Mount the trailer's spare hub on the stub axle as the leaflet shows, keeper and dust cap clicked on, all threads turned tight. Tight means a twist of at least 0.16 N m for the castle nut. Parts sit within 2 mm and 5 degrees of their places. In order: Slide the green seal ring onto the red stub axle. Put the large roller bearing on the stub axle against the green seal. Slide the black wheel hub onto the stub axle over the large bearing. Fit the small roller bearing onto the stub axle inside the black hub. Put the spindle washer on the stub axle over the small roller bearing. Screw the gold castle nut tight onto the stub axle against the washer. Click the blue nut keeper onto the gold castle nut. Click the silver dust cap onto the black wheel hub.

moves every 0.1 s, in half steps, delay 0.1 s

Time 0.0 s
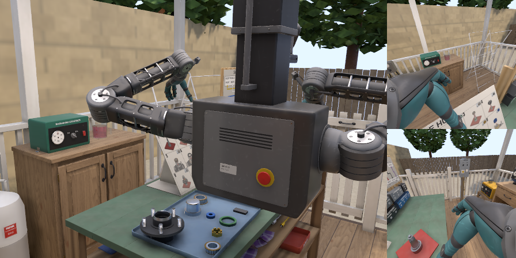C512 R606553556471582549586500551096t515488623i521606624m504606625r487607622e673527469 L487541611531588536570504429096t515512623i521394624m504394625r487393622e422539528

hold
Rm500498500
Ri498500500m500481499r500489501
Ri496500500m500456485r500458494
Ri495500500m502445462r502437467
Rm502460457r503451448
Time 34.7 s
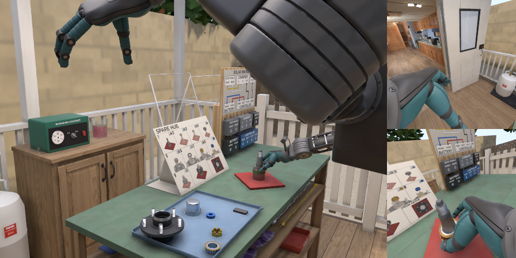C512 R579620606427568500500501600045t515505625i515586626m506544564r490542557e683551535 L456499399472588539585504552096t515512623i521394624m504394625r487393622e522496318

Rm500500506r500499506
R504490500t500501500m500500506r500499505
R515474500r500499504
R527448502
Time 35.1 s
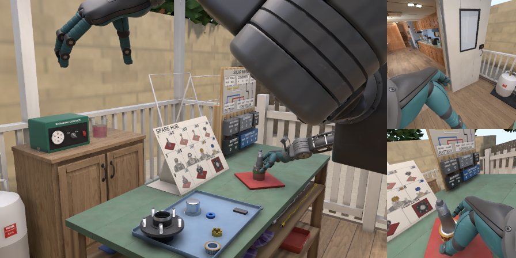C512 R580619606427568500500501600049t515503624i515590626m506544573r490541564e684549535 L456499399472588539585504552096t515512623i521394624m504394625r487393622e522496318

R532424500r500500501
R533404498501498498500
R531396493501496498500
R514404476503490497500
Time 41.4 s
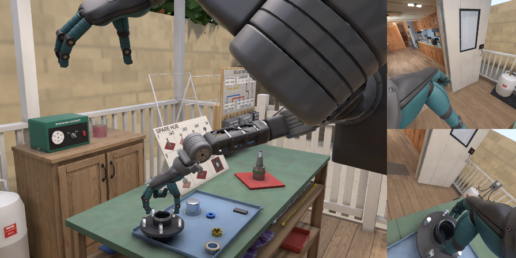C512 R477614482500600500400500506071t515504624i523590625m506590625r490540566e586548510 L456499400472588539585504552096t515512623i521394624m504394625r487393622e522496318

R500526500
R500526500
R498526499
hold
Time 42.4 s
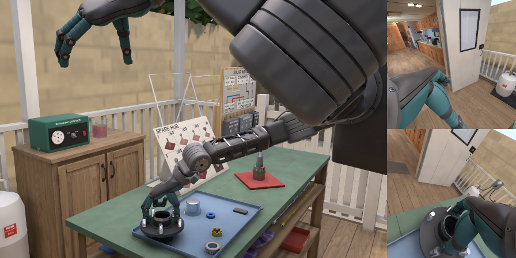C512 R477621482500600500400500506071t515504624i523590625m506590625r490540566e585551507 L456499400472588539585504552096t515512623i521394624m504394625r487393622e522496318

Rt500505500i500496500m500495500
Rt500505500i500495500m500495500
Rm500495500
Rt500504500i500495500m500499500
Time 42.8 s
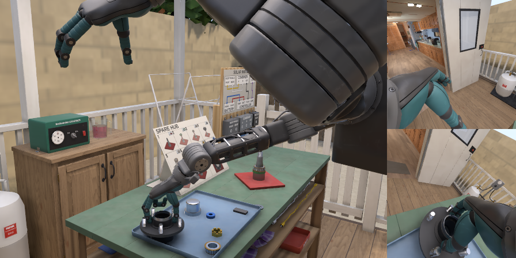C512 R477621482500600500400500506058t515510624i523583625m506584626r490540566e585551507 L456499399472588539585504552096t515512623i521394624m504394625r487393622e522496318

Rt500499500i500495500
Ri500499500
Rt500514499i500494500m500493499r500500499
Rt501528495i499487498m499486497r500500497
Rt503538491i499481497m499480495
Rr500500497
Rt503538490i499480496m500478494r500500497
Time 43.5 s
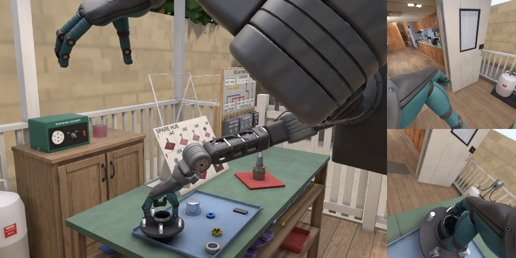C512 R477621482500600500400500506054t515513624i523580626m506583626r490540563e586551507 L456499399472588539585504552096t515512623i521394624m504394625r487393622e522496318

hold
Rr500500497
hold
Rr500501497
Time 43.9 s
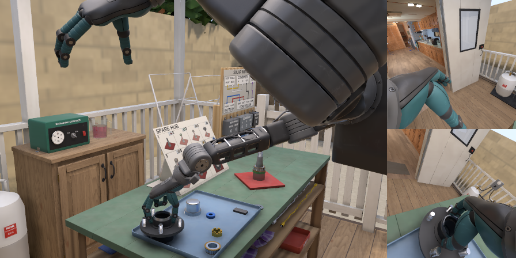C512 R477621482499600500400499506054t516513625i524579625m507583626r490541559e586551507 L456499400472588539585504552096t515512623i521394624m504394625r487393622e522496318

R500496500
R500490500
R500484500r500501499
R500478500
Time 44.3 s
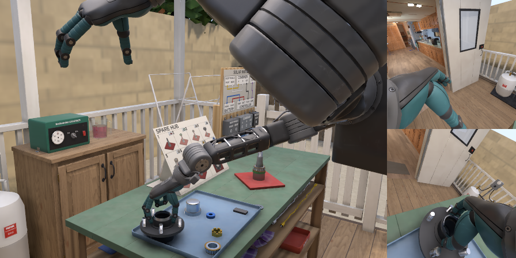C512 R477621482500600500400500506054t516513625i524579625m507583626r490542557e586551507 L456499399472588539585504552096t515512623i521394624m504394625r487393622e522496318

R497468501
R497452503m499483495r500501499
R509442516
R529430542500502500500e530478564
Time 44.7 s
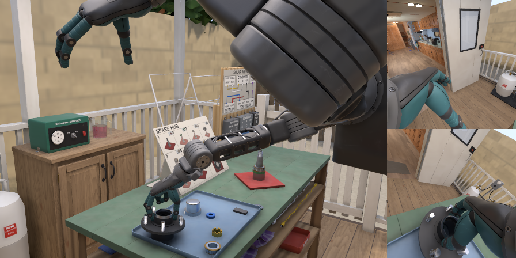C512 R478616482500600500400500506052t515513625i525580625m506580625r490543556e587549511 L456499399472588539585504552096t515512623i521394624m504394625r487393622e522496318

R550438568500506500500e550482580
R560446582500508500500e562482583
R565458586500508500500e570488578
R567460585500508500500e572484572
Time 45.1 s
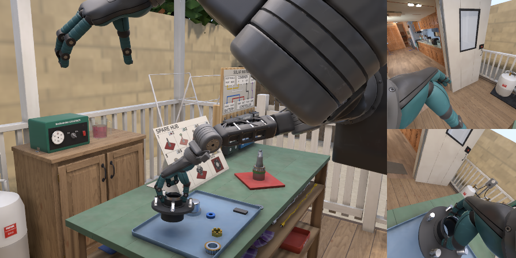C512 R489606496500600500400500510052t515513625i525580625m506580625r490543556e599546527 L456499399472588539585504552096t515512623i521394624m504394625r487393622e522496318

R568462588500508500500e575482567
R566462587500508500500e575478560
R571474587501508498500t502527490i498483496m500483496e576482552
R574492584499508497500t501511496i499489498m500489498e579484545
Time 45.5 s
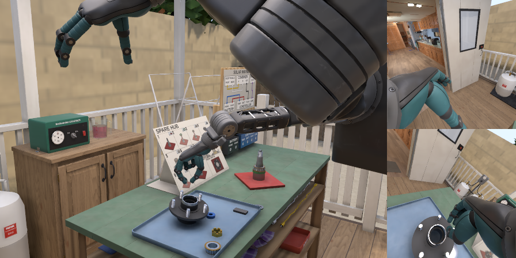C512 R502598513499600500401499515000t518548616i523561622m506563620r490543556e615542540 L456499400472588539585504552096t515512623i521394624m504394625r487393622e522496318

R570490582499508497500t497482509i501506504m501505505r500497510e576486537
R545492555t497483509i501504503m501505505e549490522
Rt498488507i501502502m500502504r500498508e518492509
Rt499499502i500497500r500500503
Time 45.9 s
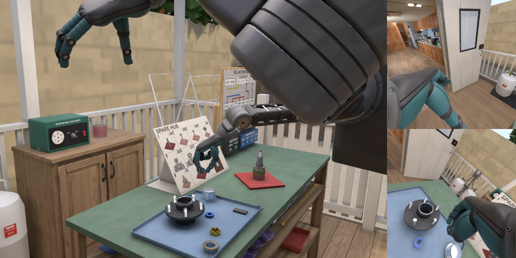C512 R514596527500600500402500520011t515536623i523563625m507562624r490540564e625540545 L456499400472588539585504552096t515512623i521394624m504394625r487393622e522496317

Rt500504501i500496501m500496501
R501500503t500504500i500496500m500496500
Rt500504500i500495500m500495500
R500500500t500501500i500498500m500499500
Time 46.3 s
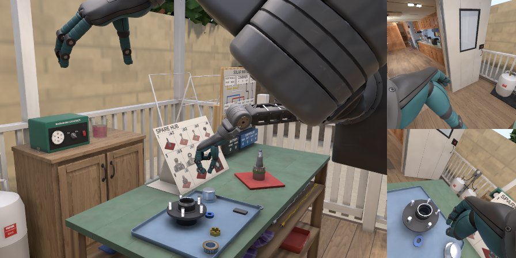C512 R513596527500600500402500519003t515539624i524558626m506557625r490540566e625540545 L456499399472588539585504552096t515512623i521394624m504394625r487393622e522496318

R493506491500502500500t500483500i500514500m500514500
R482512475t500470500i500526500m500522500
R468522457500506500500t500467500i500526500m500526500
R456528443500508500500i500520500m500521500
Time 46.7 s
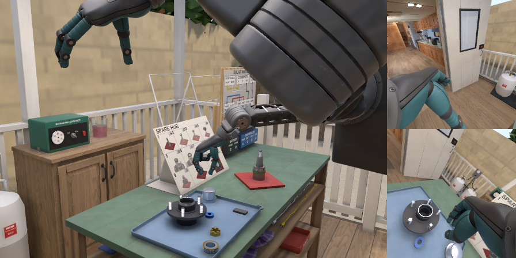C512 R511598523500600500402500521040t515519625i524575626m506573625r490540566e621542543 L456499400472588539585504552096t515512623i521394624m504394625r487393622e522496318

R448534436500510500500
R448534436500508500500
R457528446502508501500e448514462
R471522460
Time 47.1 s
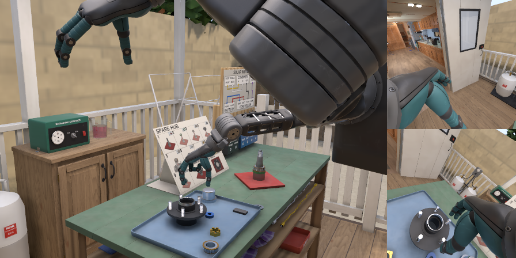C512 R501604511501600500404501527071t515504625i524590626m506589625r490540566e609547535 L456499400472588539585504552096t515512623i521394624m504394625r487393622e522496318

R483510478
hold
R500500500500502500500
hold
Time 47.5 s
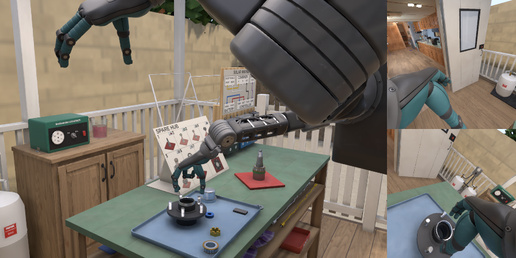C512 R498606507500600501404500528071t515504625i524590626m506589625r490540566e606547532 L456499400472588539585504552096t515512623i521394624m504394625r487393622e522496318

hold
hold
hold
R492516503
R488534504499498502500
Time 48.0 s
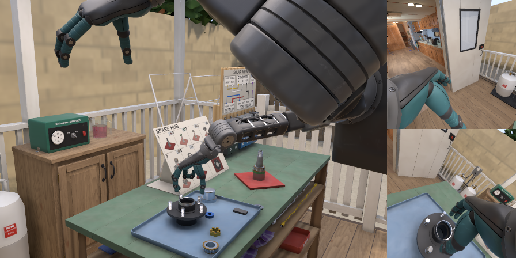C512 R498606507500600500404500529071t515504625i524590626m506589625r490540566e606548532 L456499400472588539585504552096t515512623i521394624m504394625r487393622e522496318

R488544502
R493542501
R497536503500500500500
R497532501
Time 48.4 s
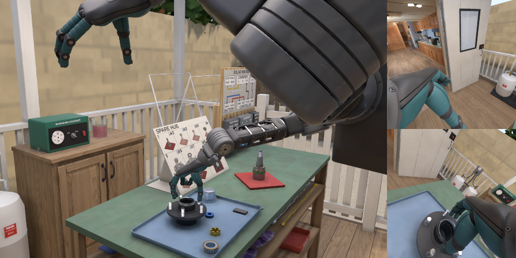C512 R496615508500600500404500528071t515504625i524590626m506589625r490540566e605551529 L456499399472588539585504552096t515512623i521394624m504394625r487393622e522496318

R500528500
R500524500
R500514500
R500506500
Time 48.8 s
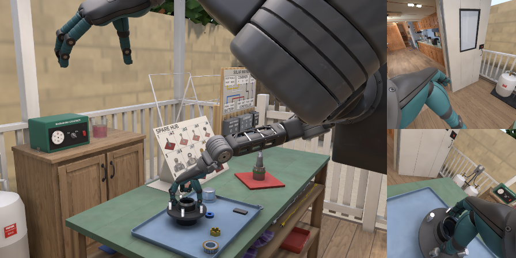C512 R496620508500600500404500528071t515504625i524590626m506589625r490540566e605553527 L456499400472588539585504552096t515512623i521394624m504394625r487393622e522496318

Ri500500499
hold
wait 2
Rt500504500i500494500m500495500
hold
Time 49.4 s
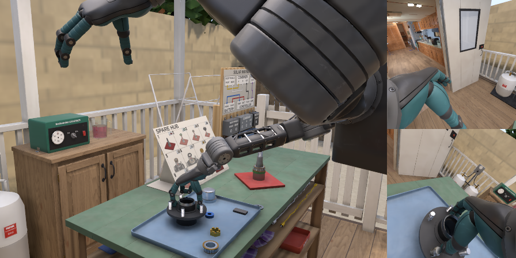C512 R496621508500600500404500528069t515504625i523588625m506588625r490540566e605553527 L456499400472588539585504552096t515512623i521394624m504394625r487393622e522496318

Rt500504500i500494500m500495500
Rt500504500i500495500m500495500
Rt500504500i500495500m500495500
Rt500504500i500495500m500499500
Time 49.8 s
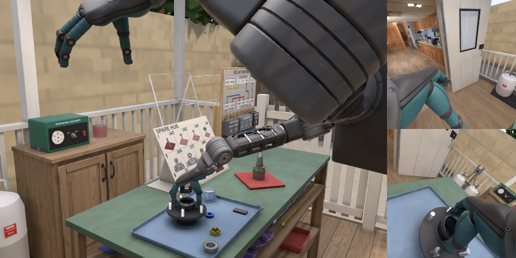C512 R495621508500600500404500528057t515509625i523580625m506583626r490540566e605553527 L456499400472588539585504552096t515512623i521394624m504394625r487393622e522496318

Rt500499500i500500501
Rt501513499i500494500m500493499r500500499
Rt502528496i499487498m500486497r500500497
Rt503538491i498481496m499481495
Rt502536491m499480494r500500497
Rt502538490i498480496m500478494r500500497
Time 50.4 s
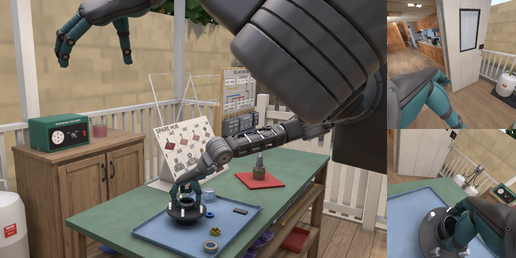C512 R496621508499600500404499528052t515513624i524579625m506580625r490540563e605553527 L456499399472588539585504552096t515512623i521394624m504394625r487393622e522496318

Rm500482495
Rr500500497
hold
Ri498479496r500501497
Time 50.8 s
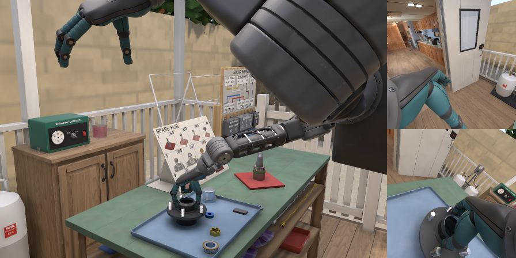C512 R496621508499600500404500528051t515513625i524579625m506579625r490540560e605553527 L456499399472588539585504552096t515512623i521394624m504394625r487393622e522496318

R500496500
R500490500
R500486500r500501498
R497482501
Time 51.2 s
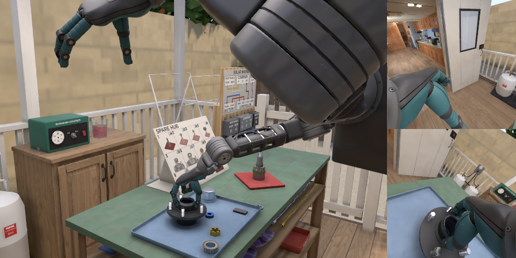C512 R496621508500600500404500528051t515513625i524579625m506580625r490541557e605553527 L456499399472588539585504552096t515512623i521394624m504394625r487393622e522496318

R496478500e496486509
R494474500
hold
hold
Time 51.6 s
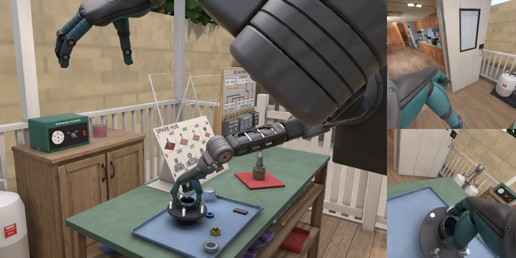C512 R496619507500600500404500528052t515513625i524579625m506580625r490542556e604552528 L456499399472588539585504552096t515512623i521394624m504394625r487393622e522497318

hold
R497482503
R497476503
R497472503
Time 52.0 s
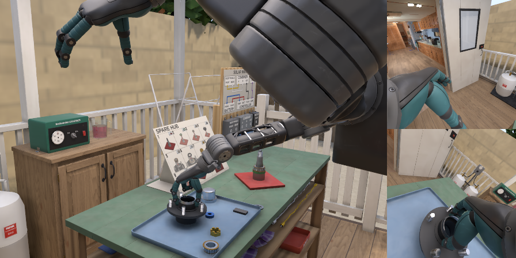C512 R496618507500600500404500528052t515513625i524579625m506580625r490542556e604551529 L456499399472588539585504552096t515512623i521394624m504394625r487393622e522497318

R497464501
R498466499
R497470501
R497482503
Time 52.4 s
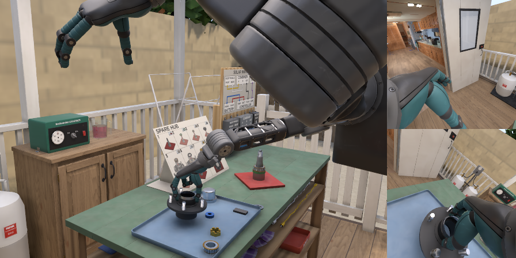C512 R496613507500600500404500528052t515513625i524579625m506580625r490542556e605550530 L456499399472588539585504552096t515512623i521394624m504394625r487393622e522497318

hold
hold
R497488501
hold
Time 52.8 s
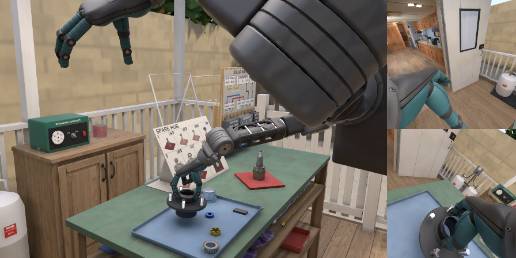C512 R496613508500600500404500528052t515513625i524579625m506580625r490542556e605550530 L456499399472588539585504552096t515512623i521394624m504394625r487393622e522497318

hold
hold
hold
hold
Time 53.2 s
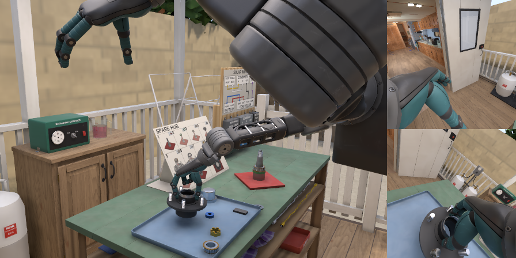C512 R496613508500600500404500528052t515513625i524579625m506580625r490542556e605550530 L456499399472588539585504552096t515512623i521394624m504394625r487393622e522497318

R495488502
hold
hold
hold
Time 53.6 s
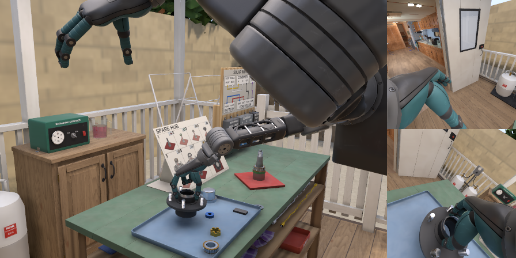C512 R495613508500600500404500528052t515513625i524579625m506580625r490542556e604550530 L456499399472588539585504552096t515512623i521394624m504394625r487393622e522497318

R500476504
R503460508
R510448517
R519448527
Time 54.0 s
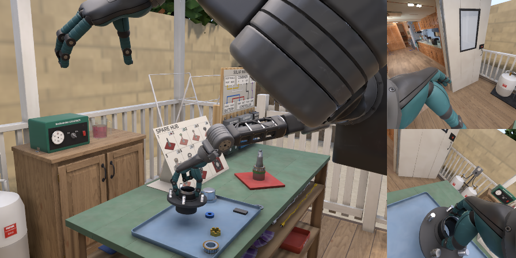C512 R497608509500600500404500528052t515513625i524579625m506580625r490542556e606548532 L456499399472588539585504552096t515512623i521394624m504394625r487393622e522497318

R533450541500502500500
R541450553500504500500e545474539
R547456560e551474540
R550464563500502500500e552478536
